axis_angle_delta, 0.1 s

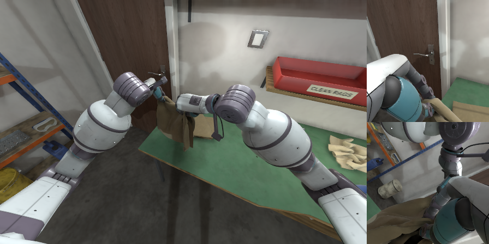R 600 41 1105, 55 16 -82, 21 92 33, 0, tips 24 48 153, 30 68 156, 5 66 154. L 700 169 1103, 38 -32 -87, -86 -48 -20, 0, tips 19 -49 152, 31 -65 155, 4 -64 155. Base. Head 6 46. Camera 185 9 1468, 69 7 -72, 10 -100 0

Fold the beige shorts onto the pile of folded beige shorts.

right position: -0.1 -0.1 0.1; rotation: 0.18 -0.97 -0.16 0.2; thumb: 0.2 3.4 -1.5; index: -0.1 -2.6 -1.2; middle: 0.2 -1.1 -0.6
left position: -0.1 -0.1 0.1; rotation: 0.78 -0.39 0.48 0.1; thumb: 0.6 -3.2 -1.4; index: -0.3 2.3 -1.1; middle: 0.3 1.3 -0.7
base: 0.2 2.2 2.0
